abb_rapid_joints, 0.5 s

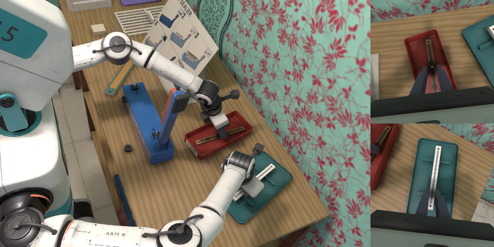R joints 99 29 -110 72 -86 57 22, 656 -171 40, 35 13 -93, 36 -93 0, 17. L joints 101 3 -125 51 -77 57 51, 687 74 33, 37 2 -93, 6 -100 0, 29. Torso joints 302. Base. Camera 183 -594 1028, 30 57 -76, 93 -36 10
T_ROB_R: MoveAbsJ [98.8,29.5,-110.5,71.8,-85.6,56.7,21.7], vmax, fine, tool0;
T_ROB_R: g_MoveTo 16.8;
T_ROB_L: MoveAbsJ [101.0,2.6,-124.6,50.8,-76.5,57.0,50.7], vmax, fine, tool0;
T_ROB_L: g_MoveTo 28.8;
Set_torso [302.3];
Set_base [0.0,0.0,0.0];

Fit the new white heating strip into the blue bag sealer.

T_ROB_R: MoveAbsJ [105.5,31.4,-104.4,74.1,-79.4,66.0,9.9], vmax, fine, tool0;
T_ROB_R: g_MoveTo 0.3;
T_ROB_L: MoveAbsJ [110.7,5.8,-118.6,53.1,-72.4,66.4,42.0], vmax, fine, tool0;
T_ROB_L: g_MoveTo 37.8;
Set_base [0.1,0.0,0.0];
